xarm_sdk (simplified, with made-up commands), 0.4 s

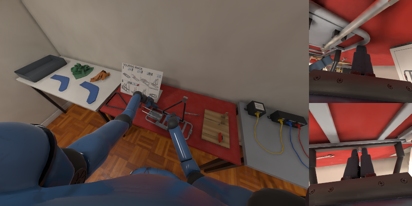R 595 -67 36, 74 -6 -67, 7 100 0, 9. L 669 89 28, 14 -69 -71, 98 18 1, 0. Base. Camera 102 12 805, 61 10 -78, 17 -99 0
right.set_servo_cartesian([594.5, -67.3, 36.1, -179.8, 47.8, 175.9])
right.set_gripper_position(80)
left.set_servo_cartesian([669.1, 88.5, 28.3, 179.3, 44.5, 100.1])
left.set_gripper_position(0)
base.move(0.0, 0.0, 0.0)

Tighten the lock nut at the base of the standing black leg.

right.set_servo_cartesian([595.2, -67.1, 34.7, -179.9, 48.0, 141.8])
right.set_gripper_position(0)
left.set_servo_cartesian([668.3, 88.9, 22.0, 179.7, 44.0, 100.4])
left.set_gripper_position(2)
